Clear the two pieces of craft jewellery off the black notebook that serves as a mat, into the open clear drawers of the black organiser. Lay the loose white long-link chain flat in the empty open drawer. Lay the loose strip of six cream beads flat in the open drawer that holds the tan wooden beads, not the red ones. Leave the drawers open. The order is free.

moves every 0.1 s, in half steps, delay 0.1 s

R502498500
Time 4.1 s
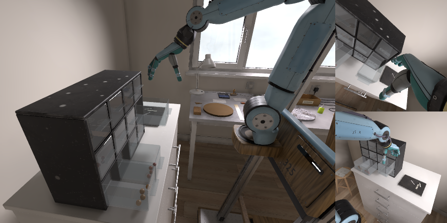C527 R496543417500600500401500516096t515488623i521606624m504606625r487607622l472604602e613470390

Rm500498500
Ri498500500m500481499r500489501l500498501
Ri496500500m500456485r500458494l502476507
Ri495500500m502446462r502437467l506446496
Rm502461457r503451448l507440468
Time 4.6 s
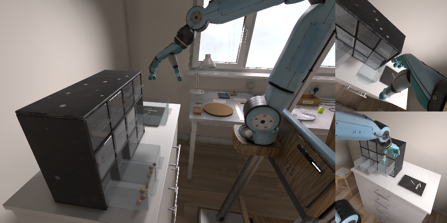C527 R496543417500600500401500516085t515488623i518605624m504571616r487575619l473588608e613470390

Ri498500500m502484470r502479458l505463455
Rl501490466
Rm500499494
Ri500499500m500500496r500501495l500501494
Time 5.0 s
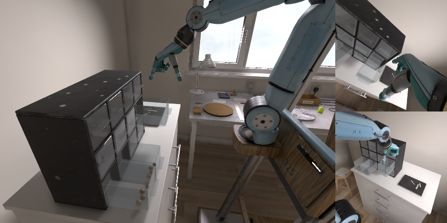C527 R496543417500600500401500516072t515488623i515605624m506544578r490539571l478538564e613470390

R499506504500492500500t500503501i500496501m500500497
R496516513500482500500t500507501i500493501
R492530529500464500500t500510501i500492501
R490542546500448500500t500511500i500491500
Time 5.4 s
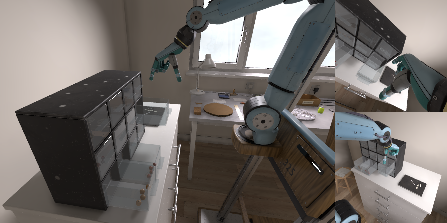C527 R495544418500600500401500511063t515493624i515599625m506544574r490540566l478539560e611469393

R487550558500434500500t500509499i500490496
R484556565500426502500t500509494i500490491
R480556565500422502500t500510488i500490487
R478556563500420502500t500511484i500491487
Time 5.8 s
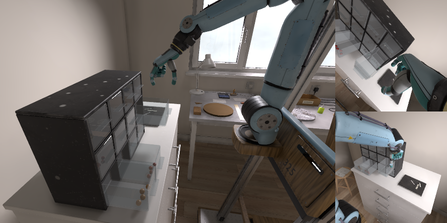C527 R493552427501600500403501476042t516507621i516584618m506544574r490540566l478539560e598468402

R473554558500418502500t501509488i501491492
R469554554500418502500t501509493i501491496
R464554551500418502500t501509498i501491499
R464554549500420502500t501511500i501490500
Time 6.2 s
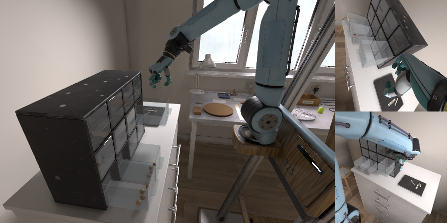C527 R488562437500600501427501432022t517521606i517571608m506544574r490540566l478539560e573469405

R464556549498420500500t501509500i501495500
R464556549498420500500i501495500
R466556549500420500500t500504500
R468556550500420500500t499496499i500496499
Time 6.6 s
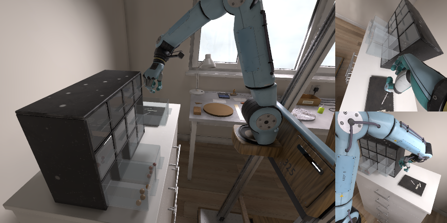C527 R483570444500600500458500409009t518530606i518564608m506544574r490540566l478539560e549477412

R472556550500420500500t500504497i501490496m500500497r500500497l501501498
R472558552500420500500t500499500i500499500m501500500r500499500l501500500
R474558552500420500500t500502501i499502501m500500501r500500501
R475560554500420500500t500500501i499505502l500500501
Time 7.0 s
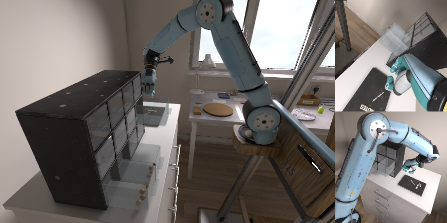C527 R478579452500600500501500400006t517531606i518559607m507543573r490540565l479539559e533488421

R475562554500420500500
R474564552500420500500e435574557
R474572550500422500500e452570565
R476580549500426500500e463568571
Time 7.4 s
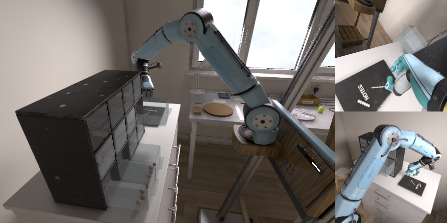C527 R474589461500600500544500410007t517531606i518563608m506544574r490540566l479539560e522500430

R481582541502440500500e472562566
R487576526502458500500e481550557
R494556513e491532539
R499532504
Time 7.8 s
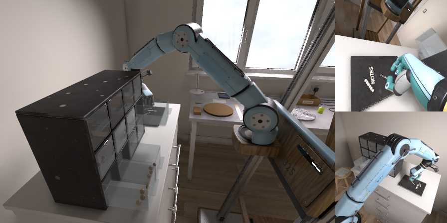C527 R470602467500600500570500428007t517531606i518563608m506544574r490540566l479539560e519508439

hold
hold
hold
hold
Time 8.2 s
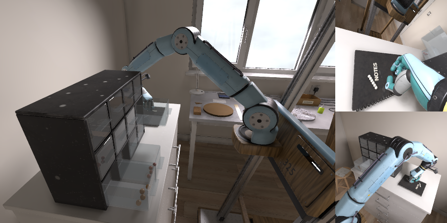C527 R470605468500600500571500430007t517531606i518563608m506544574r490540566l479539560e518509440

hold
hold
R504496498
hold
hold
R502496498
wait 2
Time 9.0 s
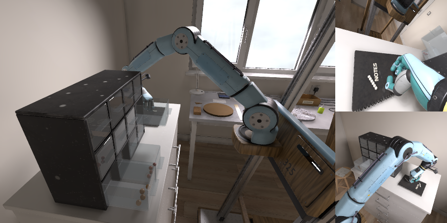C527 R470605468500600500571500430007t517531606i518563608m506544574r490540566l479539560e519509440

R500496484500496500500e506496501
R500498466500492500500e511492505
R497498444498488500500e517486506
R495498430498484500500e517486508
R493496432500486500500e515488508
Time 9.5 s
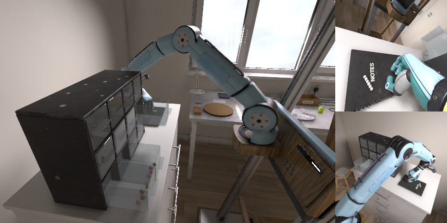C527 R470605461500600500575500434007t517531606i518563608m506544574r490540566l479539560e521507441

R495498444500488500500
R498496466500492500500
hold
hold
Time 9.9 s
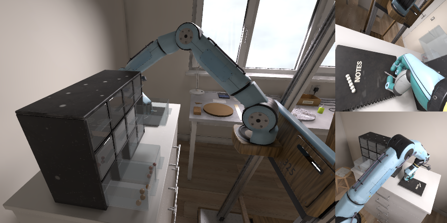C527 R469605454500600500578500438007t517531606i518563608m506544574r490540566l479539560e522506441

R501498496
hold
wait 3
R504502498500502502500
R504506498502504502500
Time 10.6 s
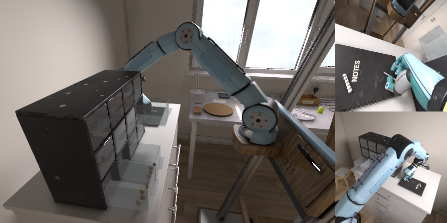C527 R469605454500600500579500438007t517531606i518563608m506544574r490540566l479539560e522506441

R506510497
R504512498
R504512498
R504514498
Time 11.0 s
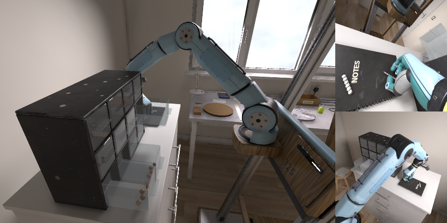C527 R469607454500600501577501437007t517531606i518563608m506544574r490540566l479539560e522506441

R504514498
R502514498
R502512498
R502510498
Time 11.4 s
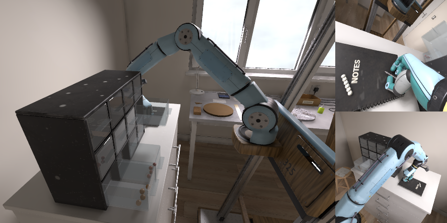C527 R469610453500600501577501437007t517531606i518563608m506544574r490540566l479539560e521507442

R502508498
R502508500
R502510500
R502496500
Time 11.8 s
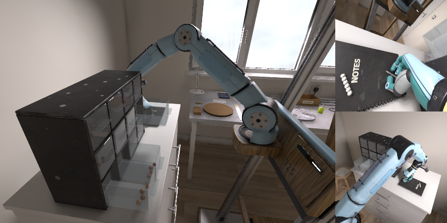C527 R469611453500600500577501437007t517531606i518562607m506544574r490540566l479539560e520508442

hold
hold
Ri500500501
hold
